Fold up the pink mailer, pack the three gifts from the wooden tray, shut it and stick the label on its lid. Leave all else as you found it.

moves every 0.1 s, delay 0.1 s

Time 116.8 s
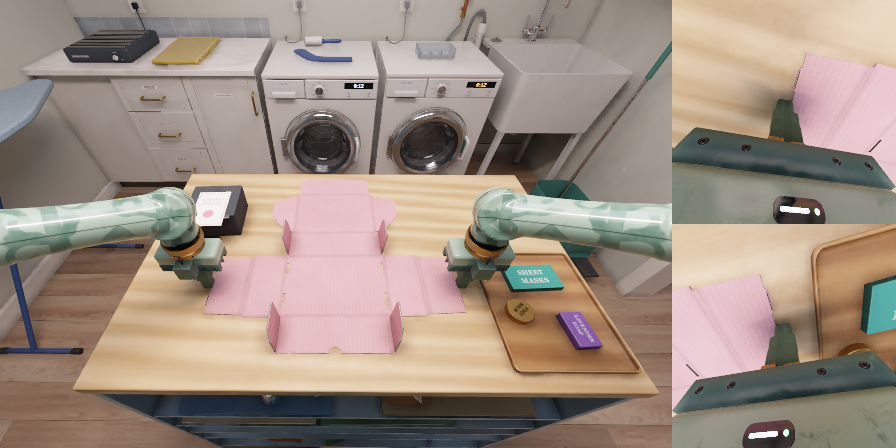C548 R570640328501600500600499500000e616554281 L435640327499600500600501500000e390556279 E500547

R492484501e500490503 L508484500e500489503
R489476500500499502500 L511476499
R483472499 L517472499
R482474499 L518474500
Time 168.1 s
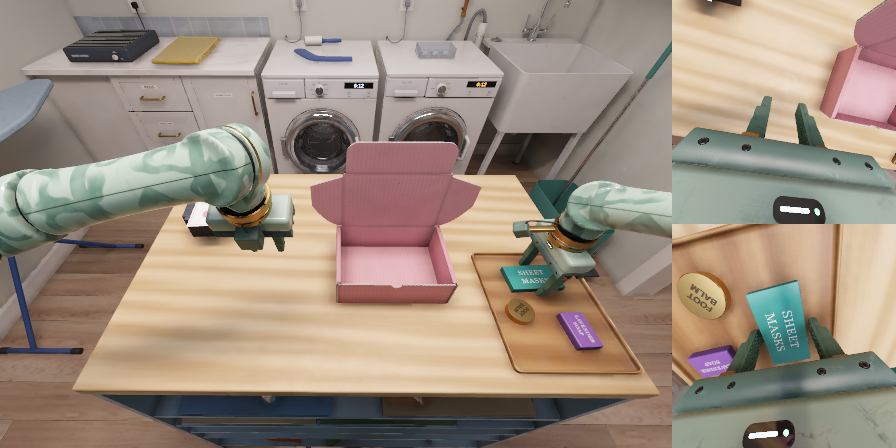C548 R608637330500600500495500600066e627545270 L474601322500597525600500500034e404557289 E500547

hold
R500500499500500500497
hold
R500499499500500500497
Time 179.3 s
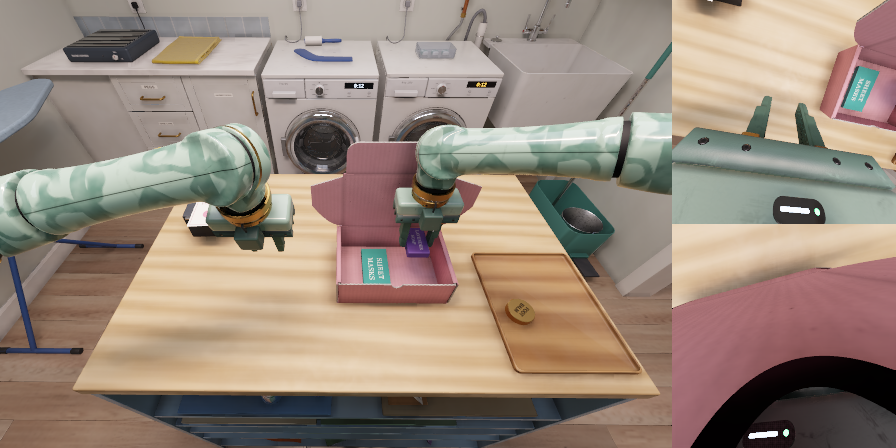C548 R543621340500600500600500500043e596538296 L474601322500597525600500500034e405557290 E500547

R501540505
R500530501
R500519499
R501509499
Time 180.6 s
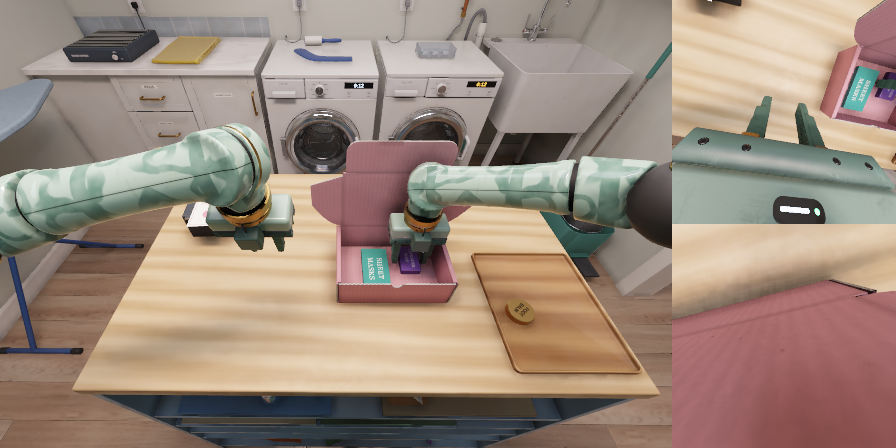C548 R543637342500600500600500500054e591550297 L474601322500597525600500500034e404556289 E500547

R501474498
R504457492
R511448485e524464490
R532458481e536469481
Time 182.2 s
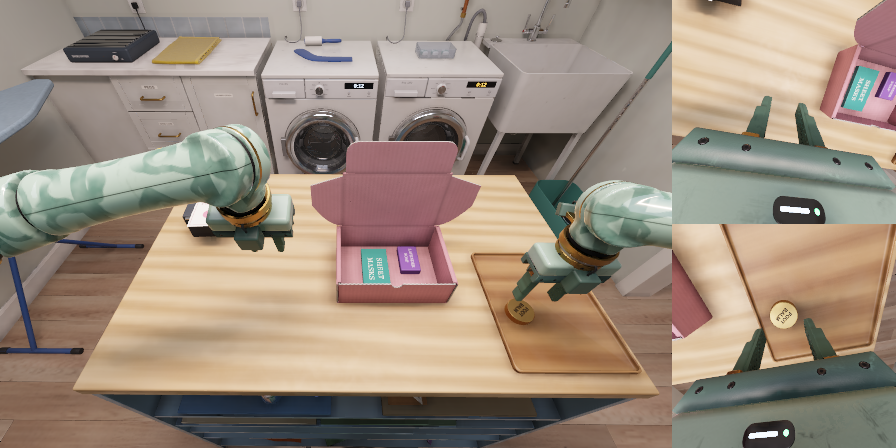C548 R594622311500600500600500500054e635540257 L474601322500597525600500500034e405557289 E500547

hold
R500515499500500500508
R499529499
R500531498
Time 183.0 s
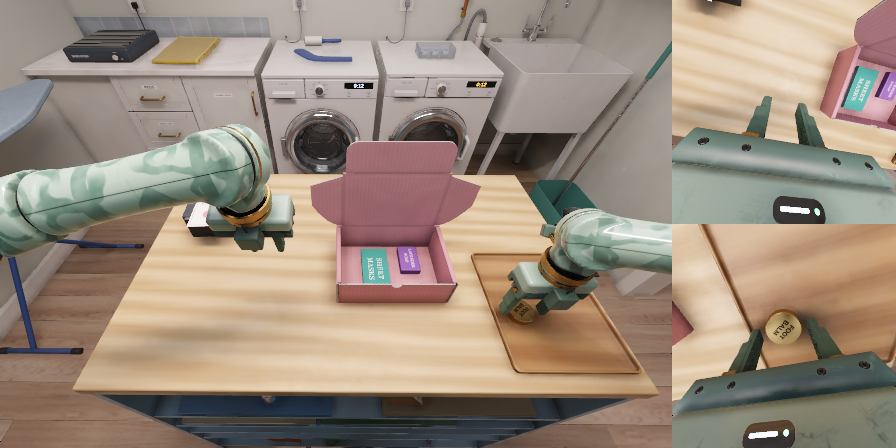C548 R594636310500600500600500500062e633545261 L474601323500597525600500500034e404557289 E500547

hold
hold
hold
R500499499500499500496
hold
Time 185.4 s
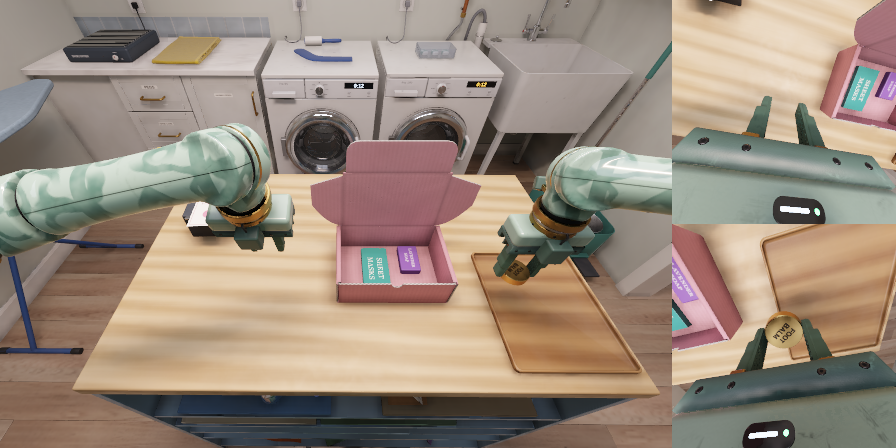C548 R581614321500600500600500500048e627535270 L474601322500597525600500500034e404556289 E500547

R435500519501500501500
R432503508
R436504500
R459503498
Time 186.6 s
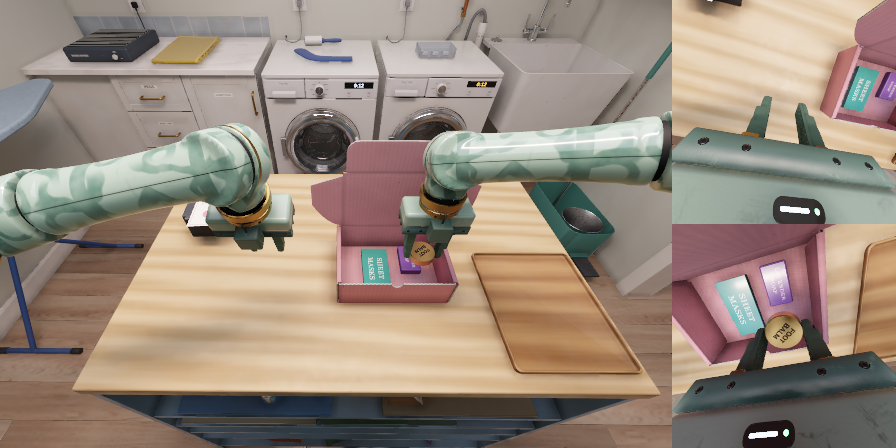C548 R544618329500600500600500500048e602537293 L474601322500597525600500500034e405556289 E500547

R500539496
R500529499e494515502
R500519499
R500509499
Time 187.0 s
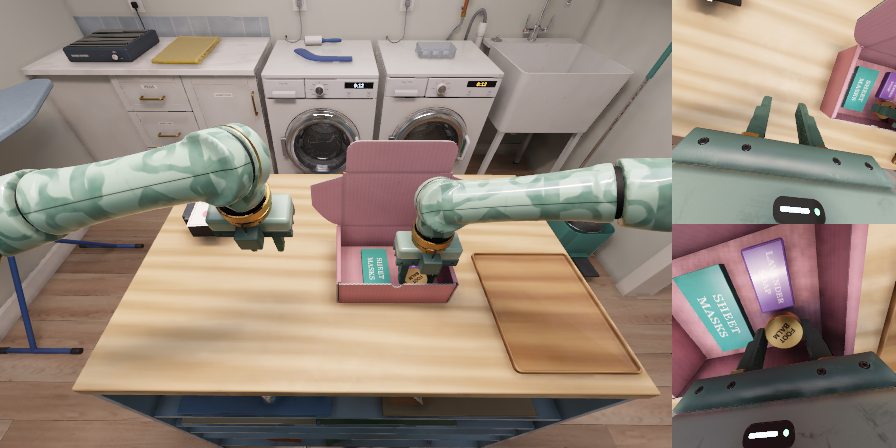C548 R544635326500600500600500500048e600546293 L474601322500597525600500500034e404556289 E500547

hold
hold
hold
R500498500500500500511
hold
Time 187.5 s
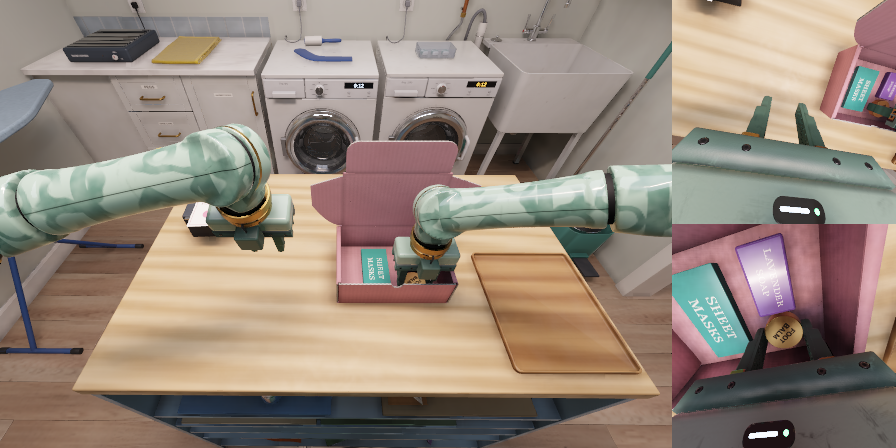C548 R544638326500600500600500500048e599548294 L474601322500597525600500500034e404557289 E500547

R500498500
R500497500
R500490499
R500482499
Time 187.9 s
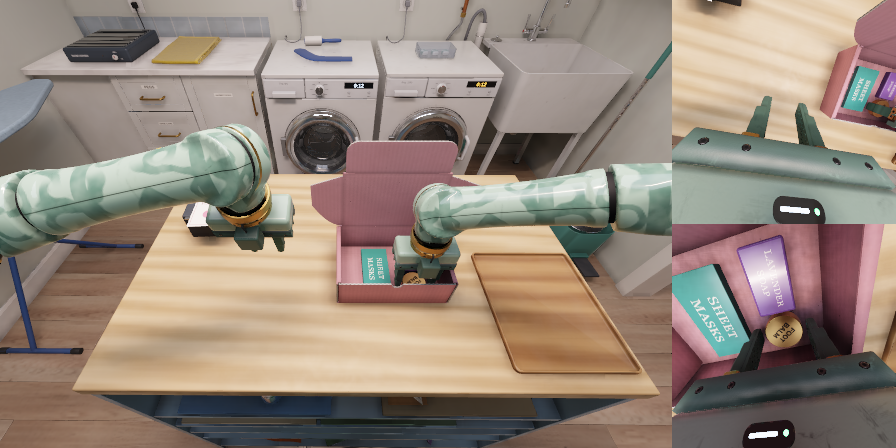C548 R544637326500600500600500500059e599547294 L474601322500597525600500500034e404557289 E500547

R500473499
R500470500
R500480499
R500493499
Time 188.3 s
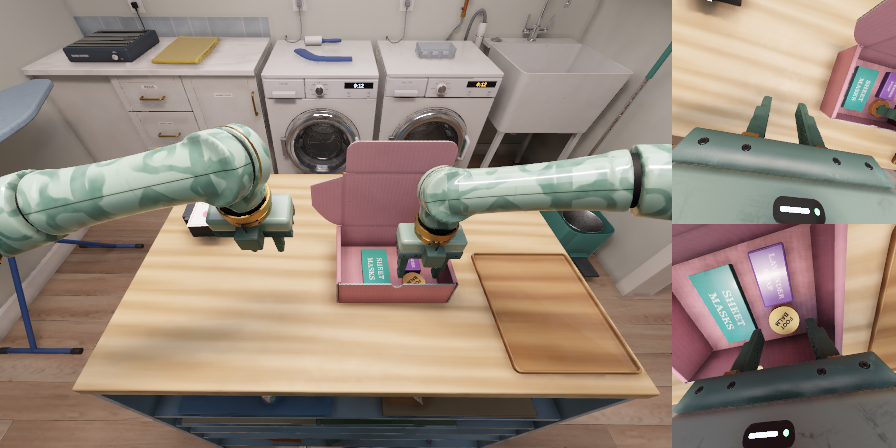C548 R544628326500600500600500500059e601541293 L474601322500597525600500500034e404557289 E500547

hold
hold
Re502507499
Re506520496
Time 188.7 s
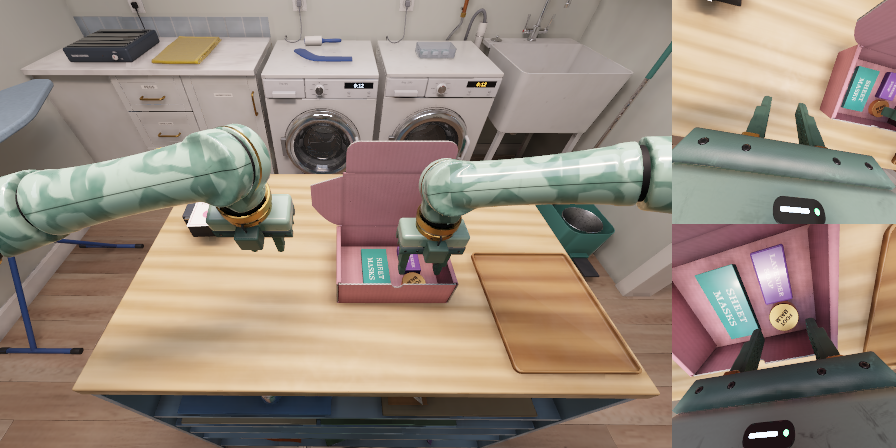C548 R544625326500600500600500500059e601540293 L474601322500597525600500500034e404557289 E500547

Re508530493
Re507533492
Re504533492
Re502533491
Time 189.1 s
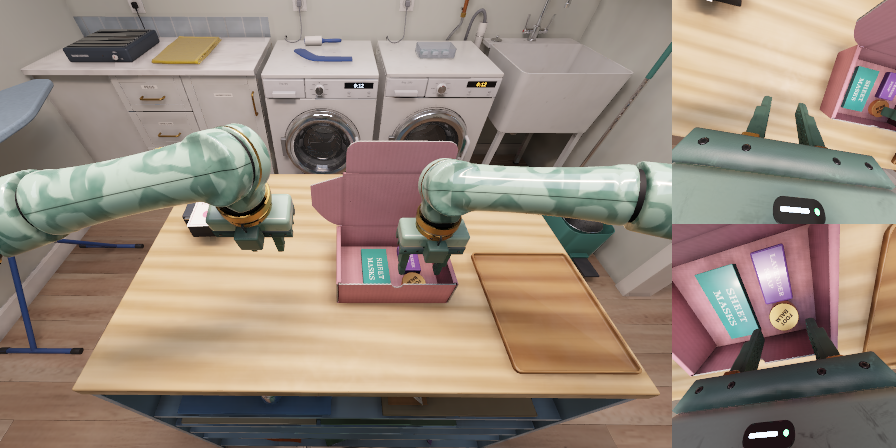C548 R543625326500600500600500500059e604551290 L474601322500597525600500500034e404557289 E500547

Re499533491
Re497533490
Re495533490
Re493532490
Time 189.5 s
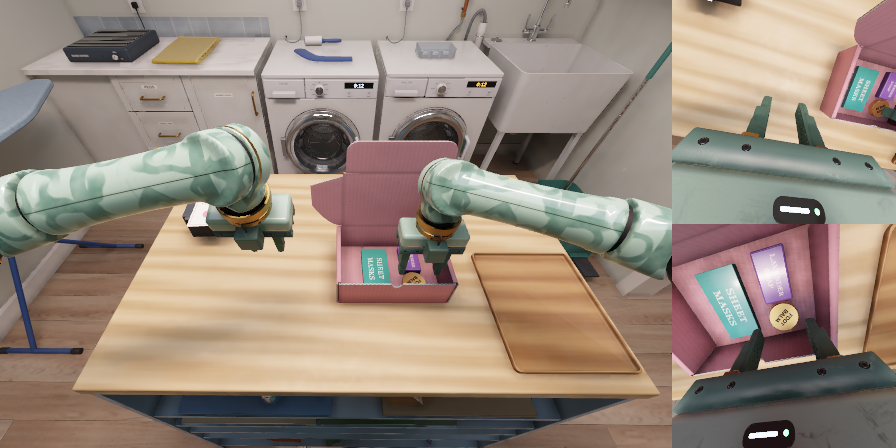C548 R543625326499600500600501500059e604565286 L474601322500597525600500500034e404557289 E500547

Re490532490
R504488500501500500493e496517493 L500499500500500500518
R510466500503499500500e509492498
R522458502510495502500e526486489 L499499507507504497500
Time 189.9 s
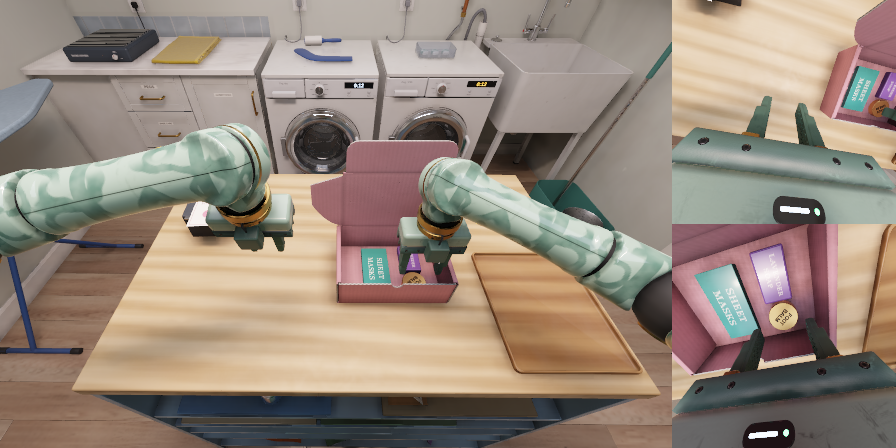C548 R544623326499600500600501500052e602576282 L474601322500597525600500500046e405556289 E500547

R537469503520491506500 L498500521519511494500
R548481505527488509500 L496500531527517492500
R554483508530486509500 L496498534531519491500
R551484515530485509500 L495496534532518490500
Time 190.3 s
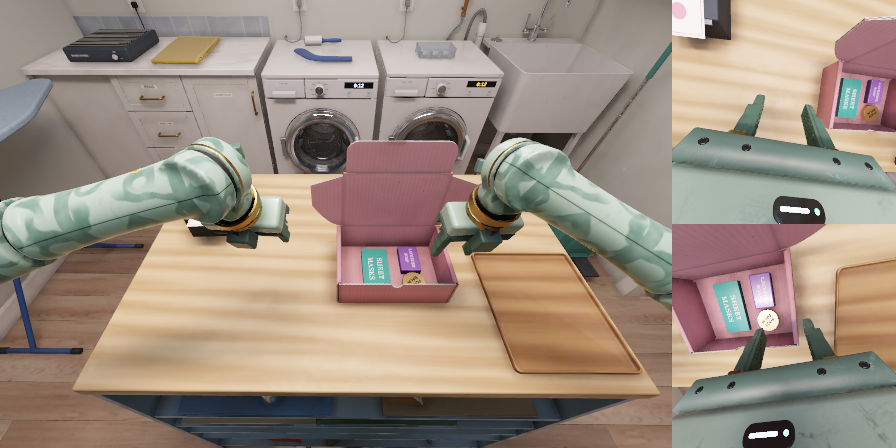C548 R558609328489596525599508512052e618575268 L474601330512588545599494485052e399565283 E500547

R542486523531485508500 L495495534532518490500
R535488530531485509500e520493452 L497495532532519491500
R533488533531485509500e511498464 L499494528532519491500
R532489532530486509500e504503477 L507495527526516492500
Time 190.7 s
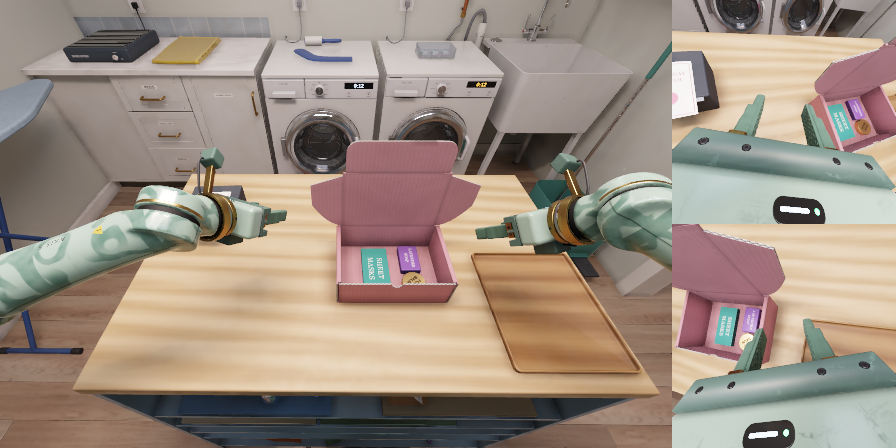C548 R577604337467574559592510538052e633572244 L472600345539557572590493456052e388574268 E500547

R528489529528488508500e494517487 L518497532516510495500
R522491529525491508500e480537499 L524499533508505498500
R503495535517494506500e472540518 L516499521
R486497537510497503500
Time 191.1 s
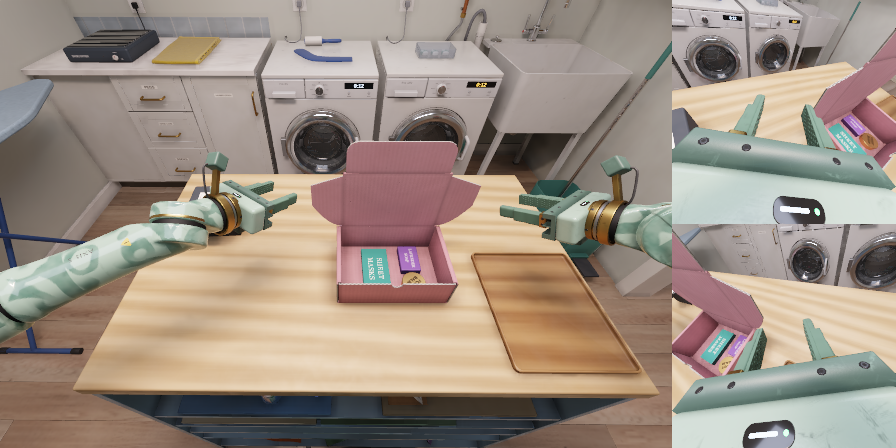C548 R589599350448541575582502556052e630579238 L479599358555534576581501441052e392578269 E500547

R484496524
hold
L501499499
hold
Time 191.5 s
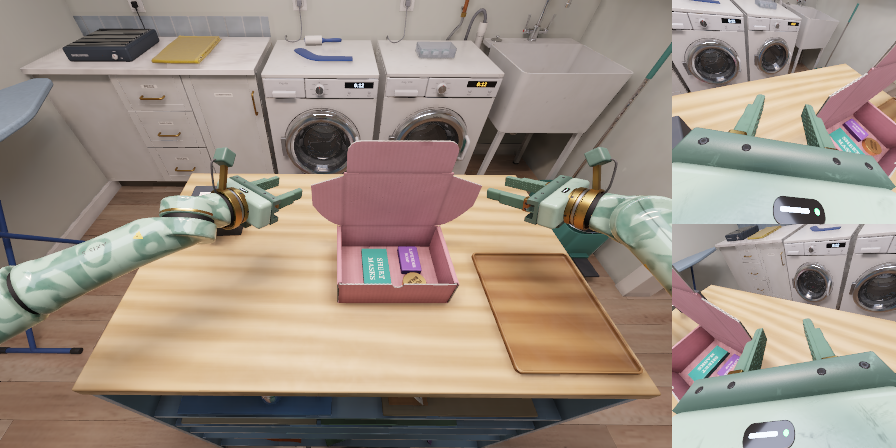C548 R585598360445533576581499559052e623586246 L480598360556533576581501441052e394578270 E500547

hold
hold
R499500500
R499500500
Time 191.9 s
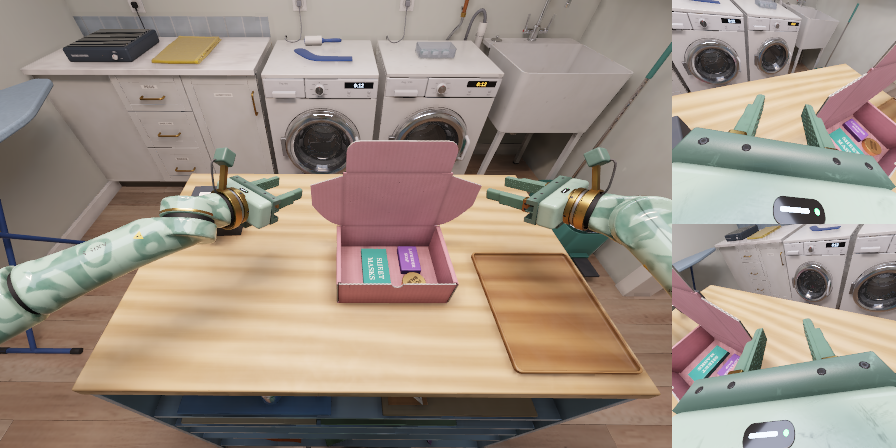C548 R585598360445533577581499559052e623586246 L480599360555534576581501441052e394578270 E500547

hold
R499499500
hold
hold
R495499503 L505499504
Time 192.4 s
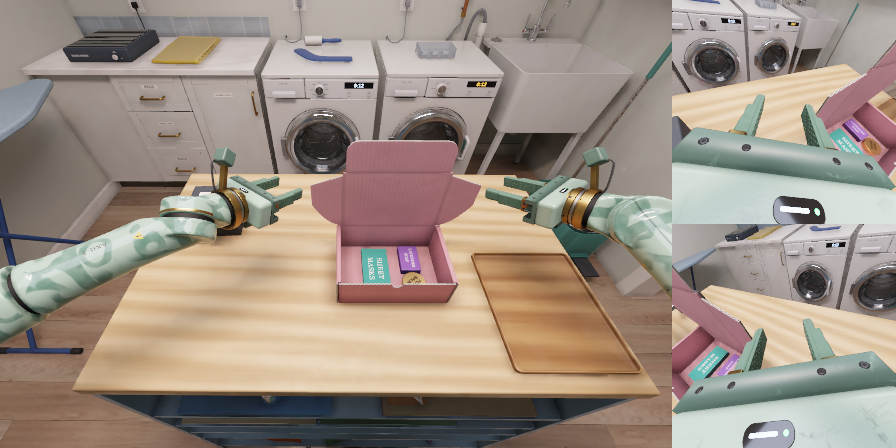C548 R584598360445533577581499559052e623586246 L480598360555534576581501441052e394578271 E500547

R487499509 L513499509
R485500506 L516499506500499499500
R488500495 L513500495
R491499486 L509499486500500500500
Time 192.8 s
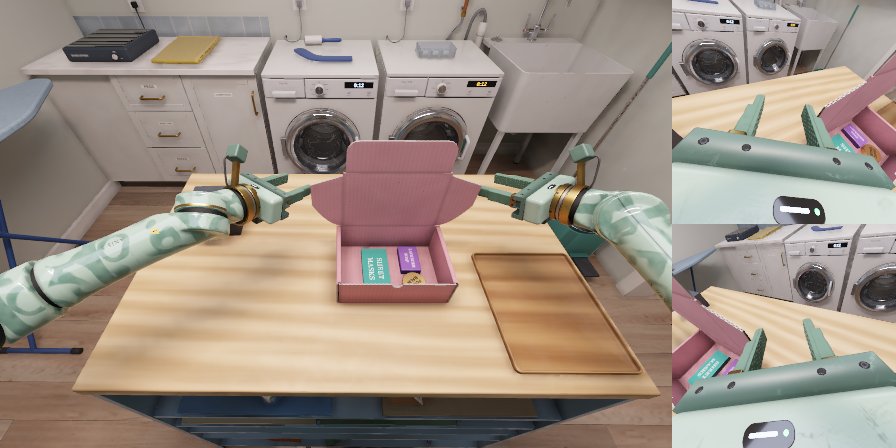C548 R580598362445533576581499559052e621587249 L484598362555533576581500441052e398579273 E500547

R494498483500499501500 L506498484
R493499484500498501500 L507500484500501500500
R490500484500497500500 L509500483500503500500
R485500485500492500500 L515500483500509500500e495491503
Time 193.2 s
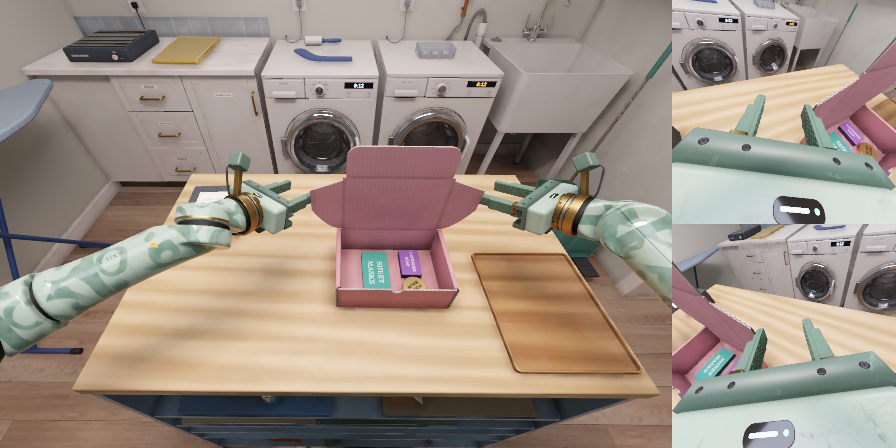C548 R578598356444533576580499559051e624586244 L486598356555534576581501441051e397582271 E500547

R479500487499484500500 L522499485500517499500
R480500492499480500500 L521500492500520500500
R482500496500480501500 L518500496499520500500
R482500498500481500500 L517500497499519500500
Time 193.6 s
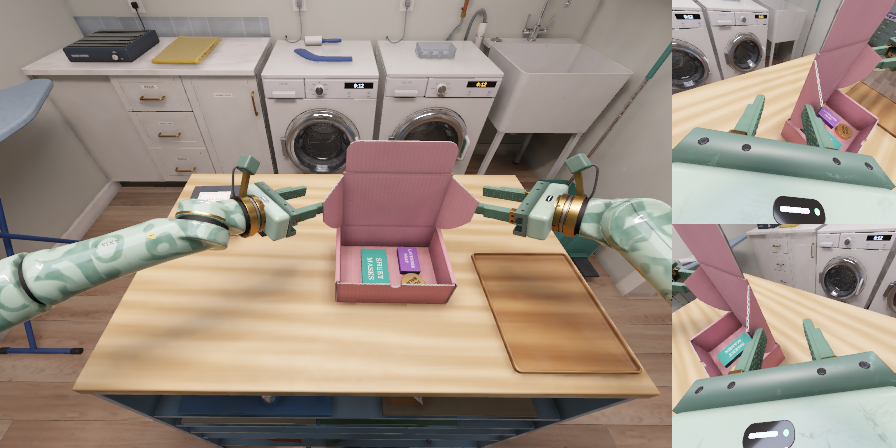C548 R572598351431534564568500574052e623586245 L493598351569533564567501426052e395575275 E500547

R482500499500481500500 L518499498500518499500
R482499500500481500500 L518499501500518499500
R481499501500481500500 L517499503500518500500
R481500502500482500500 L515499503500518501500e539455525
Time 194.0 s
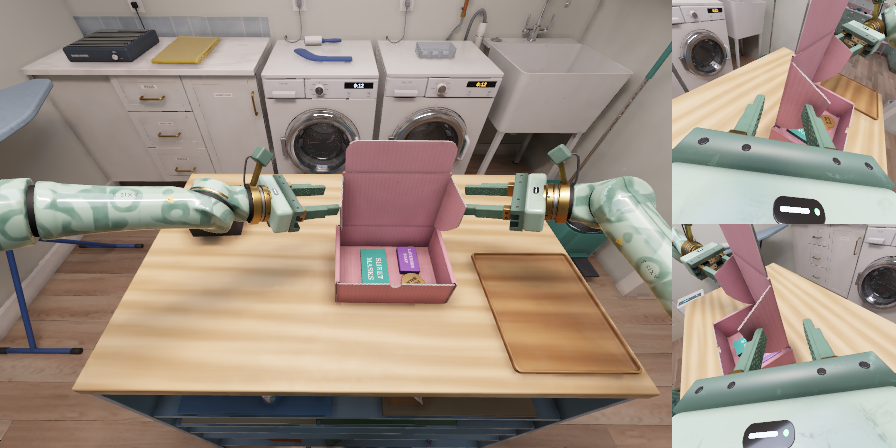C548 R563598351414534539541499591052e618587256 L502598351586532540542500409052e400551288 E500547

R477500503500479500500 L521500502500522501500e548474522
R470500504500473499500 L530500503500528501500e560493522
R472499504500474499500 L529501502499526501500e555508516
R484499503500486500500 L516503499499515502500e530510507
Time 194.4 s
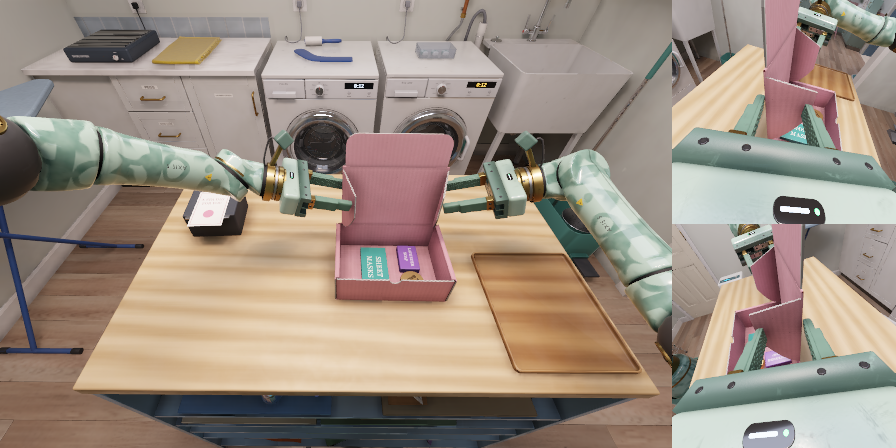C548 R553598352406534507507499600052e608582273 L511598353594533508508502400052e421538298 E500547

R495498500500496500500 L505501497
L501499497500500500500
hold
L501501500
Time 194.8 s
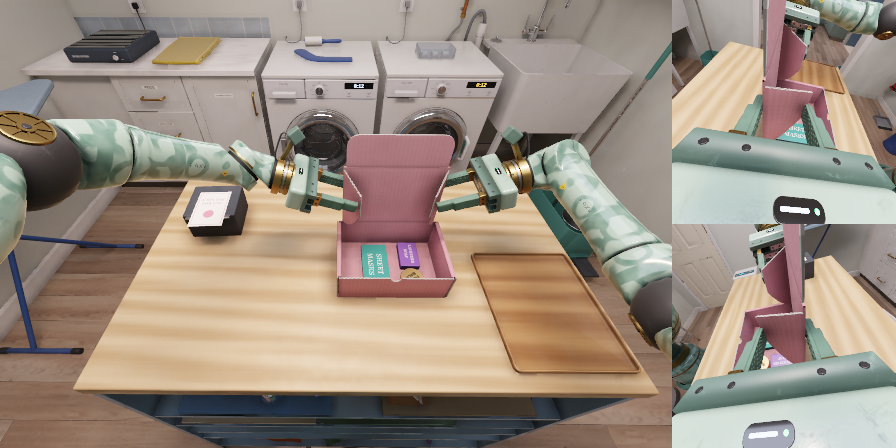C548 R550598353406534499499499600052e602579281 L513598353594534500500501400052e428541301 E500547

hold
hold
R500499499 L501500498
hold
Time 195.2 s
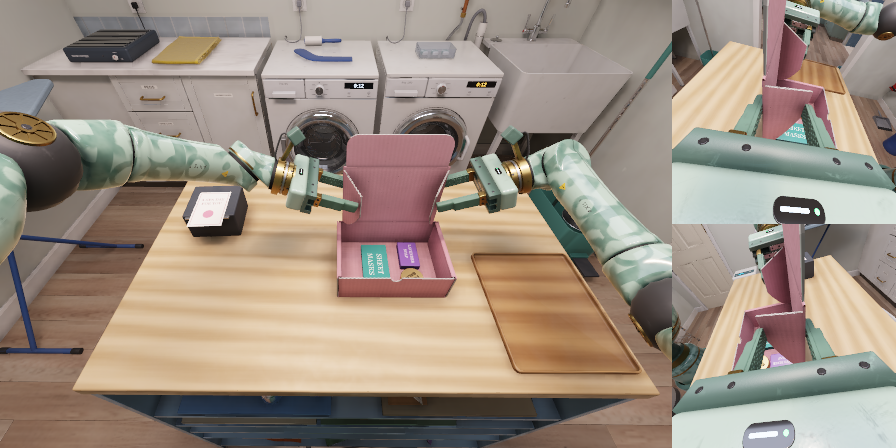C548 R550598352406534500499499600052e602579280 L513599352594534500500501400053e428541300 E500547

hold
L501499500
R500500499
hold
R500500499500500500460 L500500500500500500460
R500499504500500500460 L500500504500500500460
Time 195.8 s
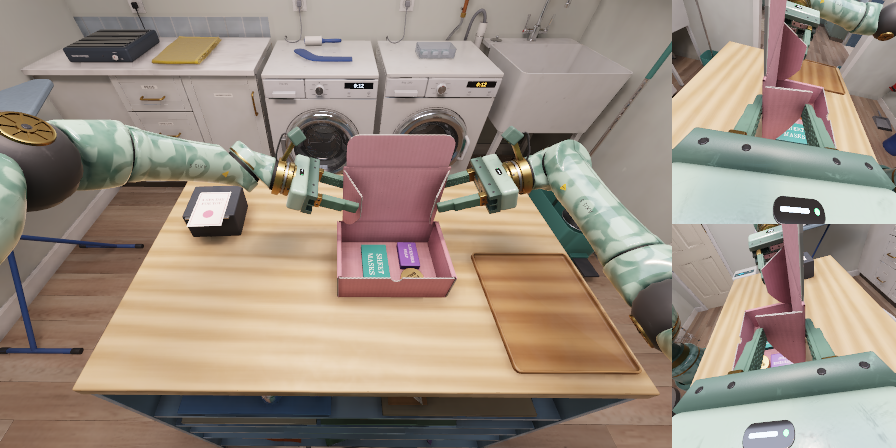C548 R551598352406534500499499600052e602579280 L514599352594534500500501400052e428541300 E500547

R500499512499500500463 L501500510499500500474e506509500
R499499510502500500500 L500500509502499500500e500510500
R499500502508501500500 L500500502507499500500e490507498
R499501494513501500500 L500501494513499500500
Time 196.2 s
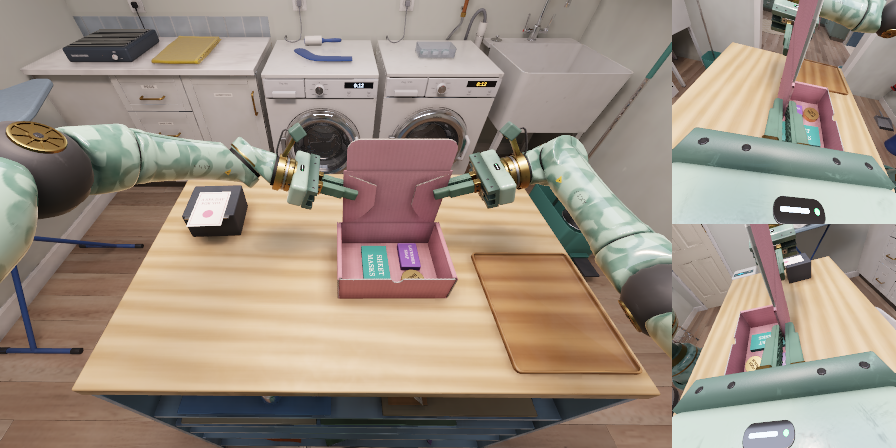C548 R551598355406534500499497600006e600576283 L514598355594534501500503400006e430544300 E500547

R500502489515501500497 L500502489516499500500
R500503487517500500500 L500503488517499500500
R500504488518501500500 L500504487517499500500
R500505488518501500507 L500505487518499499500
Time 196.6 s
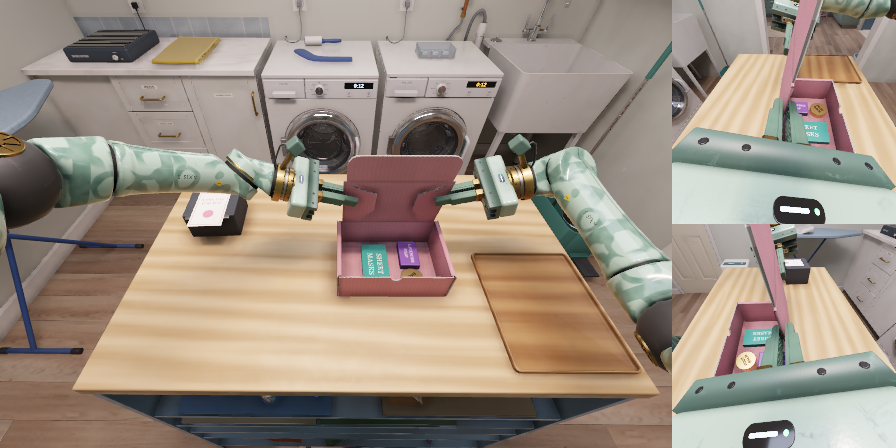C548 R551599352406533506498477597005e604583276 L514599352594533508500523403006e421545299 E500547

R500505488517501500500 L500506487518499499500
R499506488517501501500 L500507488517499500500
R499507488517501501500 L500507488517499500500
R499508489517500501500 L500508488517500499500
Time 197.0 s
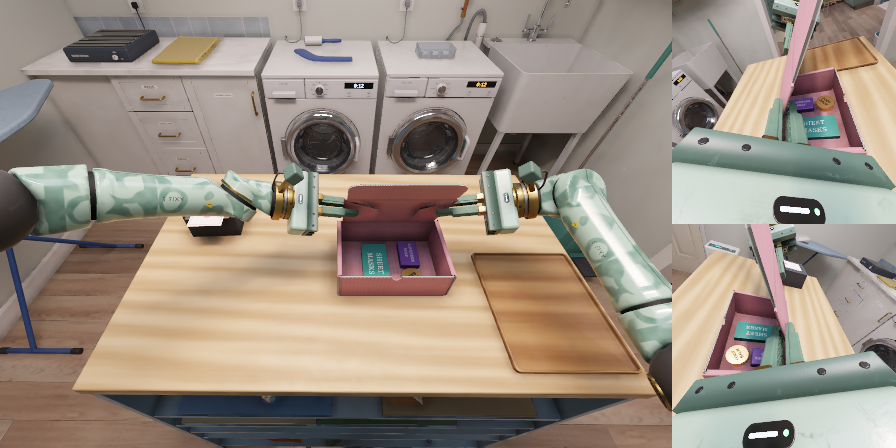C548 R551601346406530516499450586006e607590266 L514602345594530517500550413006e413551295 E500547

R499509490517500501500 L500509489517500499500
R499509490517500501500 L500509490517499499500
R499510490517500500500 L500510490517499500500
R499510491517500500500 L500511491517500500500
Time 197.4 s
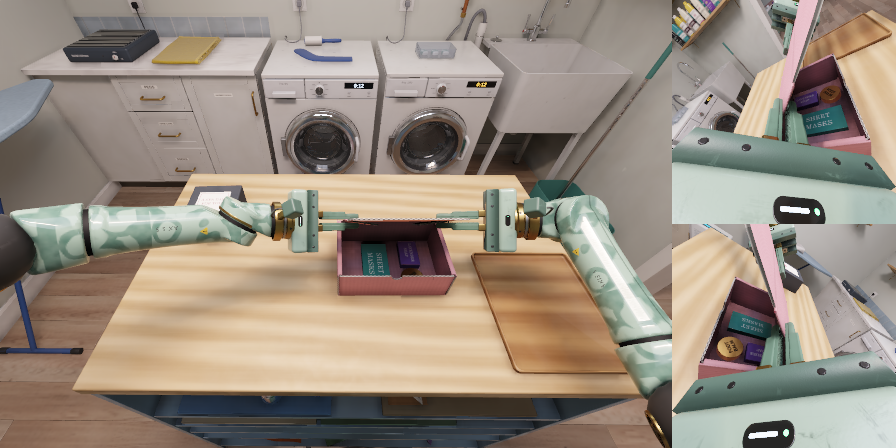C548 R551605341406524523499429571006e605597257 L514605341594524524500570429006e408562290 E500547

R499511492517500501500 L500511491517500499500
R499508494512500501500 L500509494513499499500
R499504497
hold
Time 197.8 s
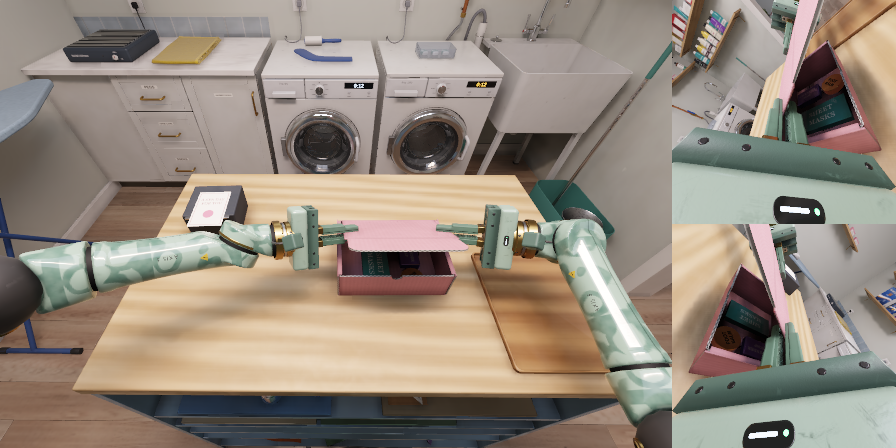C548 R551609338406519528499416554006e602603251 L514609338594519529500584446006e406574283 E500547

R499500500500500501500
hold
R499500500500500501512
R500500501
R500500503
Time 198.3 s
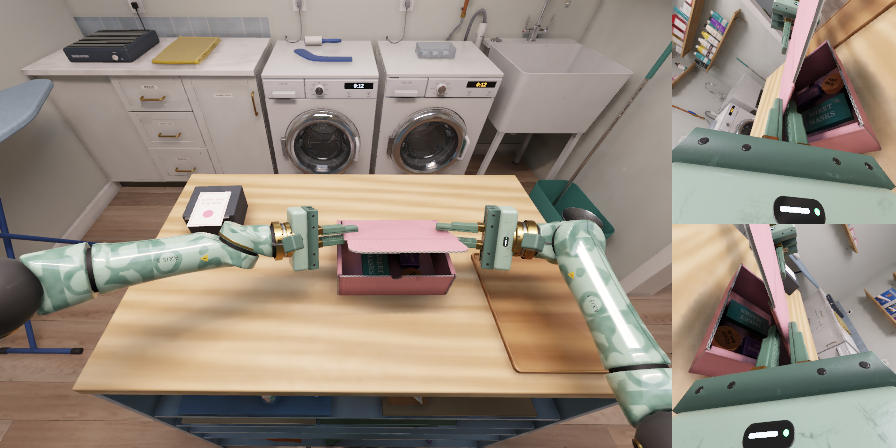C548 R551609338406519528499416554018e601603251 L514609338594519529500584445006e406574283 E500547

R507498502
R517496497
R527494492
R531493490
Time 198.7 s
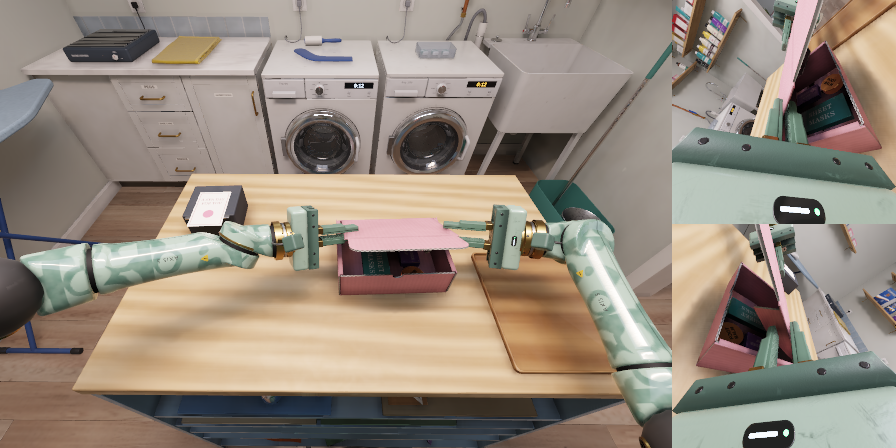C548 R556608338406518528500416554018e603602251 L514609338594519530501584445006e406574283 E500547

R526483487509496493500
R515468483524490481500
R501462480532487474500
R490464480533488473500
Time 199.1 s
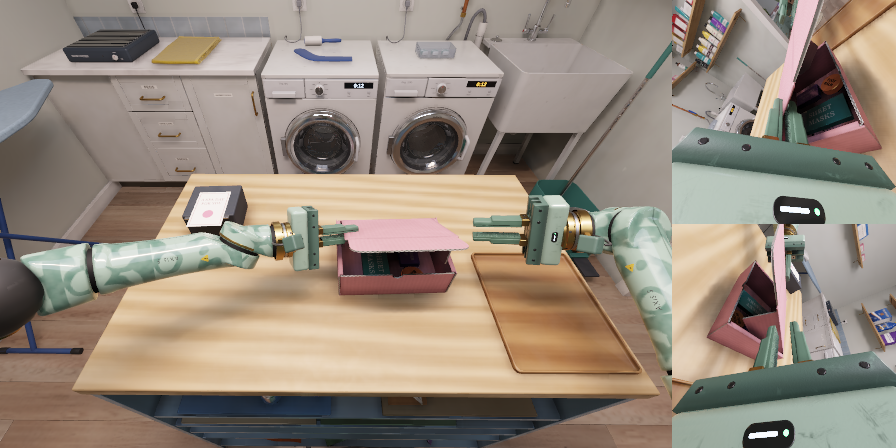C548 R565598332408529525480408533018e611598248 L514609338594519529500584445006e406574283 E500547

R473474484528491476500
R454487488522495480500
R442495491518498483500
R439496492516499485500e473516512
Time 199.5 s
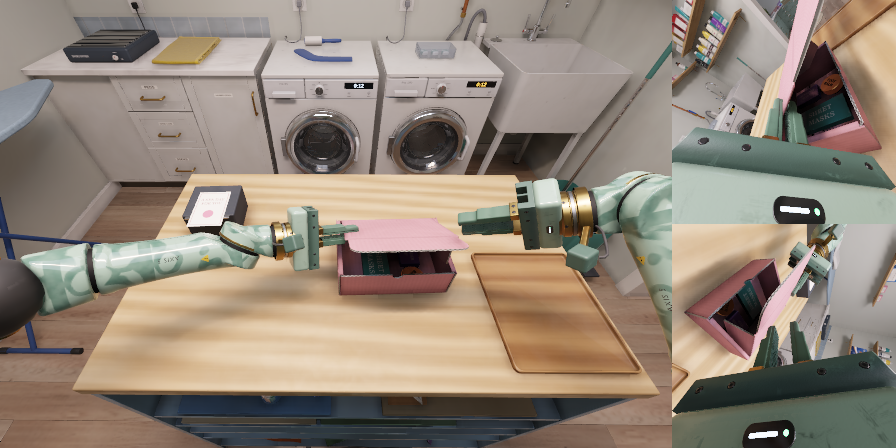C548 R551590326418549531447415494018e612597247 L514609338594519529500584445006e406574283 E500547

R439496492515499487500e468516516
R439496493513499489500e465514520
R439497493512500490500e461511522
R440497494511500490500e456509523
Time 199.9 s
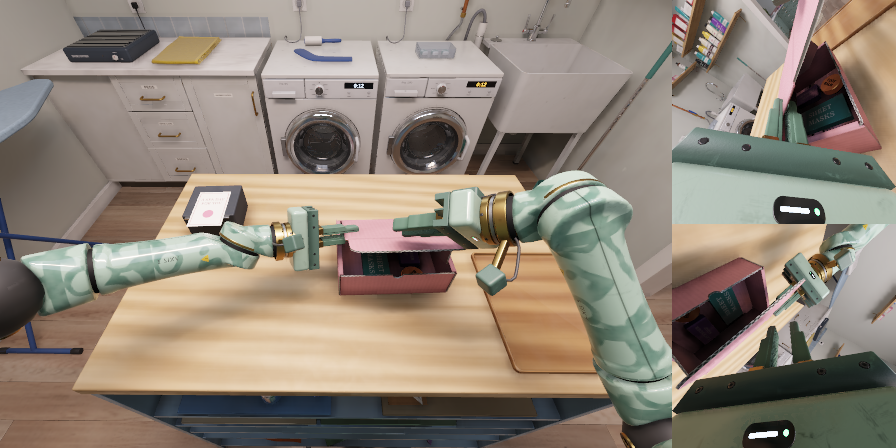C548 R525588322428556541432430476018e599603254 L514609338594519529501584446006e406574283 E500547

R455502492508500492500
R479511490504500496500
R497518490
R502520493
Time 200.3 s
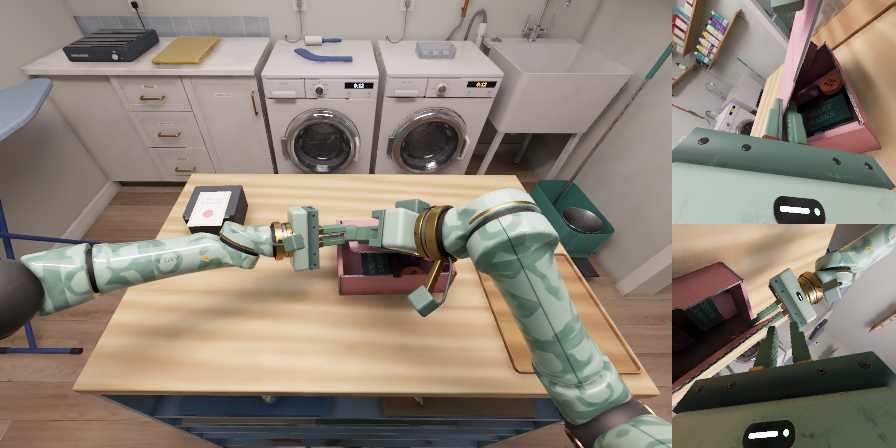C548 R509591318434558547426440470018e586607258 L514609338594518529501584445006e406574283 E500547

R501521497e499509480
R500522501e497508483
R500525501e497507482
R499529498e498507478
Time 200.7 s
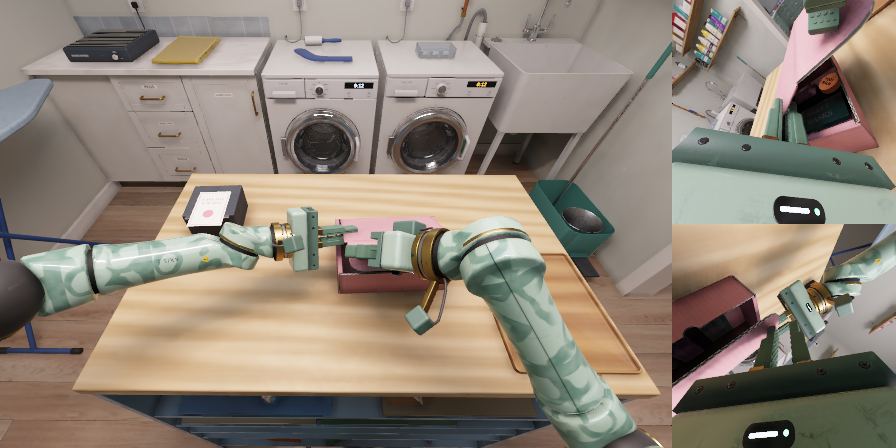C548 R509597317433557547427439470017e586610250 L514610338593519530500584446006e406575283 E500547

R499527500e498506482
R499521508e497503493 L501496499500500499497
R500515515e496500504 L501496501499500498504
R500512519e496498509
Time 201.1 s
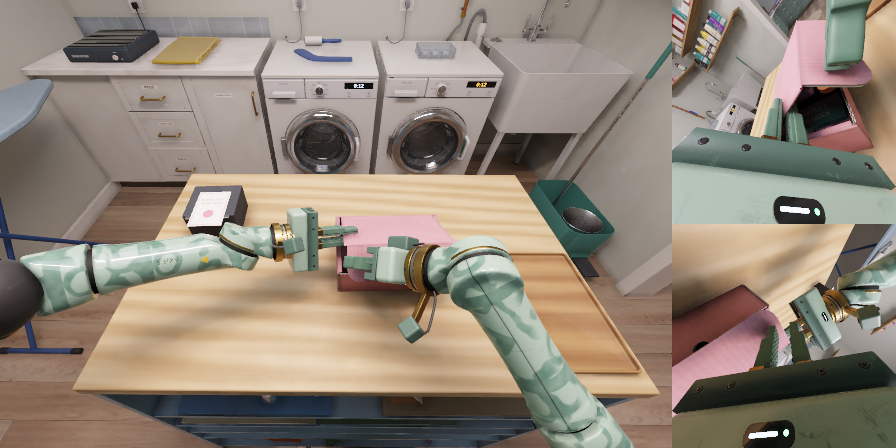C548 R509607318433557548427439469017e585613244 L514610338593520530499585447007e406574283 E500547

R500509515e497498509
R501506508e498499505
hold
hold
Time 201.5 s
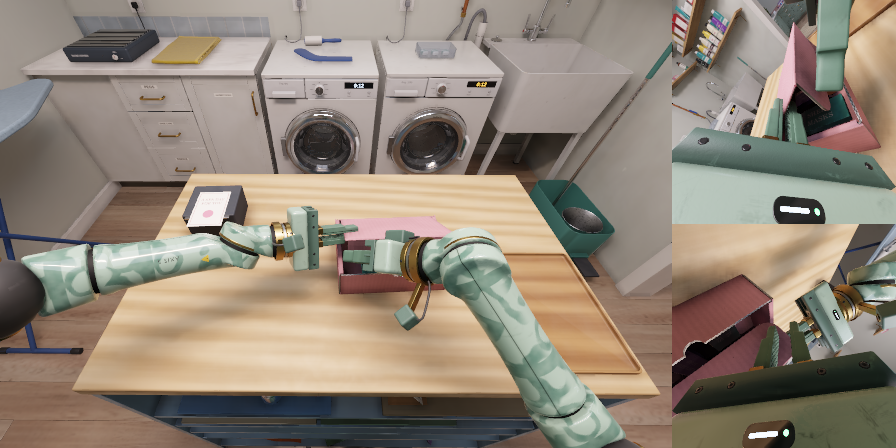C548 R509609324433558547426439470017e584612247 L514610338594519530501584446006e406575283 E500547

hold
hold
R500505499500498500500 L500501496503501500500
R501509497500496500500 L500504495506501500500
R501508497 L500505495507501500500
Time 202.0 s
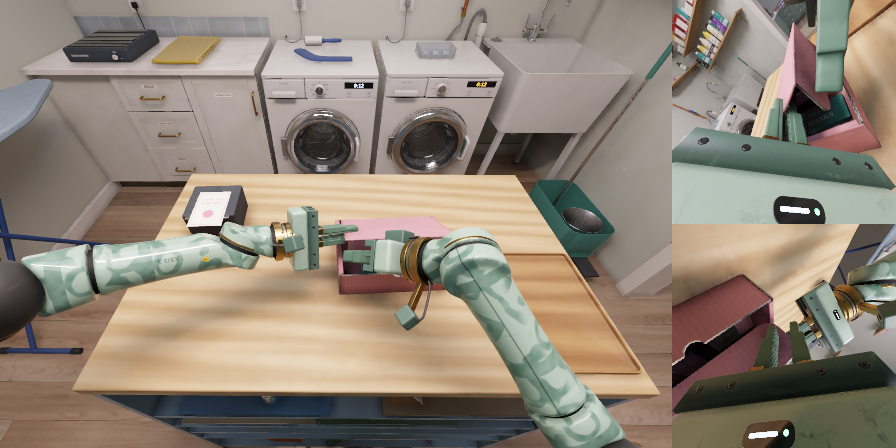C548 R509610323433558546427440469017e584612247 L514610338594518530500585447006e406575283 E500547

R501506498 L500506495507500500500
R501504498 L500507495507500500500
R503502497499500500500 L500507495507500500500
R515499493497502502500 L500506496505501500500
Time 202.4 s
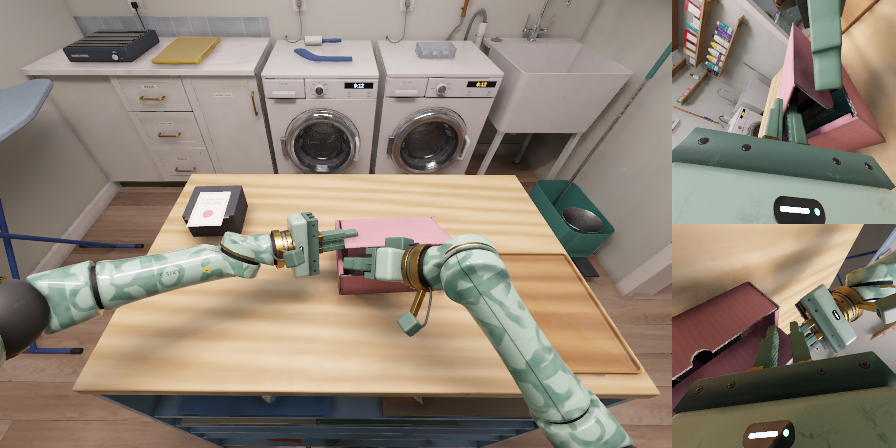C548 R509613322432558544428439467018e586612245 L514612337594515532500590457006e406580279 E500547

R528495491495505504500e520497485
R530485493493507505500e520495491
R524475498491508506500e518492504
R520470504491508506500e516489514
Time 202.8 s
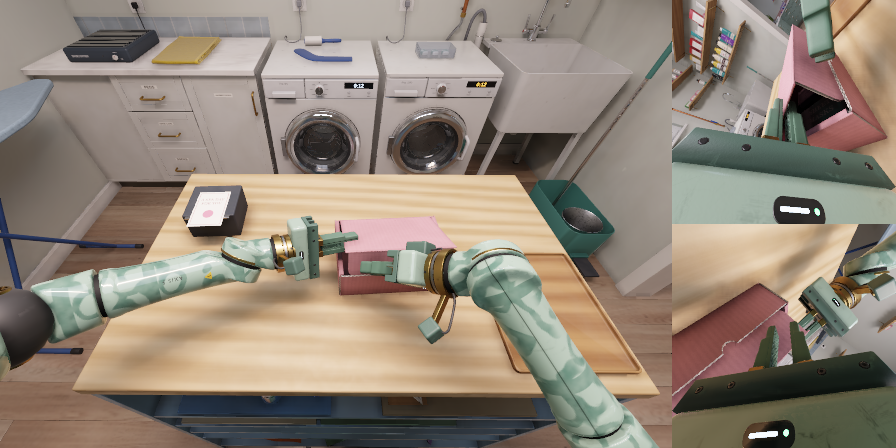C548 R518610319431558544429434476018e592611241 L514613336594513532500592461006e406583278 E500547

R518471510492507505500e514488519
R516482520493505504500e509489521
R514495528495504503500e503492519
R512506527497503503500e499497511
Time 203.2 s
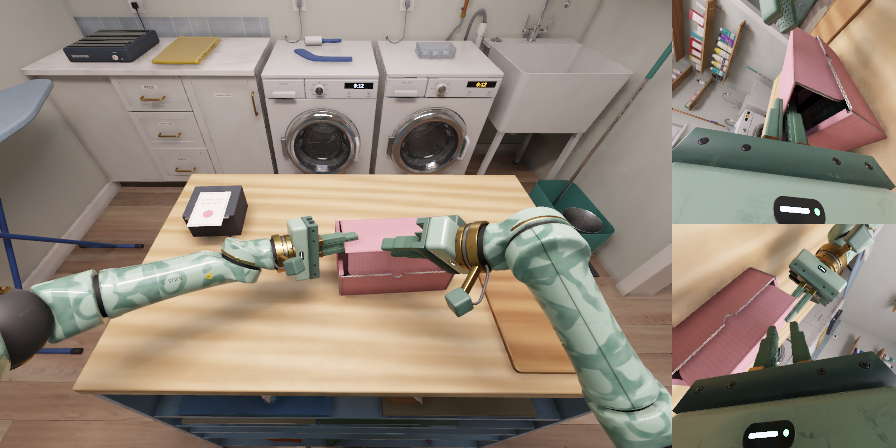C548 R525600322432558545432427490018e598606248 L514613336594513532500592461006e406583278 E500547

R510511520498502502500e497500504
R507509510
R502503503500501500500
hold
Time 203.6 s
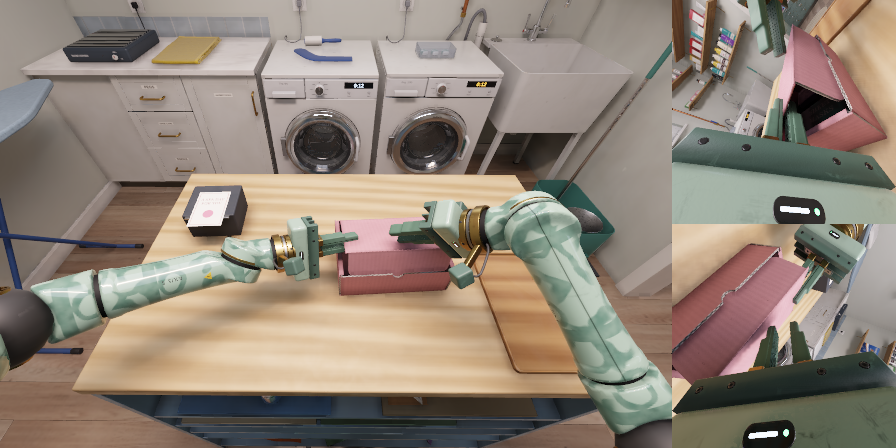C548 R530603332431558544434425496018e597605251 L514613336594513532500592461006e406583278 E500547

hold
L499499500500500501520
L497496501499500501500
L489494498498500503500
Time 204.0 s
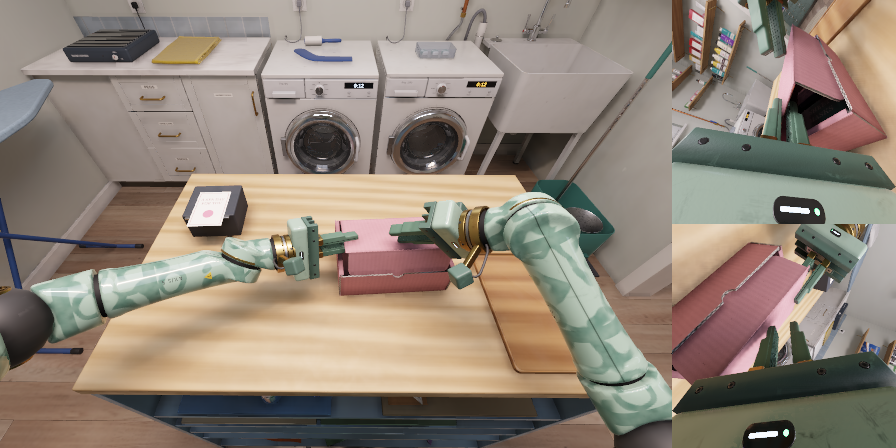C548 R530603332432558545434425497018e597605251 L514613336594514532500592461023e406582278 E500547

L478494493498500507500
L469493488496500512500
R500502499 L464493486495500516500
R501507497499499500500 L465494487494501517500
